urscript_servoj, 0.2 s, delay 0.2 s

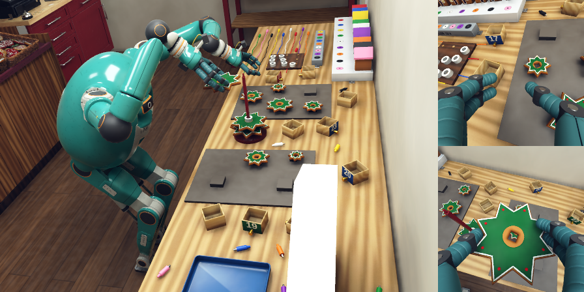R joints 112 79 -28 103 -98 100 -60, 573 -262 311, 68 14 -72, 28 -96 8, 79, tips 0 -49 145, 12 43 146, -12 52 146. L joints 106 76 -61 128 -131 101 -12, 577 255 104, 70 31 -64, 22 -95 -22, 40, tips 0 29 146, 12 -28 147, -12 -28 146. Torso joints 348. Base. Camera 920 -1399 866, -27 79 -56, 96 23 -14
servoj([1.9632, 1.3861, -0.4912, 1.8046, -1.7058, 1.7394, -1.0439]) # right
rq_move(95) # right
set_thumb([0.000, -0.049, 0.145]) # right
set_index([0.012, 0.043, 0.146]) # right
set_middle([-0.012, 0.052, 0.146]) # right
servoj([1.8513, 1.3234, -1.0621, 2.2283, -2.2797, 1.7632, -0.2139]) # left
rq_move(174) # left
set_thumb([0.000, 0.029, 0.146]) # left
set_index([0.012, -0.028, 0.147]) # left
set_middle([-0.012, -0.028, 0.146]) # left
set_torso([0.348])
set_base([0.000, 0.000, 0.0000])

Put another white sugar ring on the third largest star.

servoj([1.9616, 1.2406, -0.5396, 1.8386, -1.7398, 1.6696, -1.0420]) # right
rq_move(125) # right
set_thumb([0.000, -0.043, 0.145]) # right
set_index([0.012, 0.046, 0.146]) # right
set_middle([-0.012, 0.044, 0.146]) # right
servoj([1.8138, 1.3567, -1.0711, 2.0971, -2.3012, 1.8503, -0.1236]) # left
set_thumb([0.000, 0.030, 0.145]) # left
